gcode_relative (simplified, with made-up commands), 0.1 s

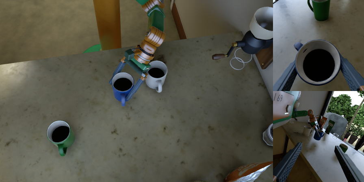R 282 -108 247, -2 99 -13, 97 5 25, 80. L 320 393 90, 70 -13 -70, -19 -98 0, 78. Camera 636 649 942, -36 -22 -91, -56 83 3

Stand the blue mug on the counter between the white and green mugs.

T2 G91 G1 X-2.4 Y-11.8 Z-1.7 A0.0 B0.0 C-1.1 S67.9
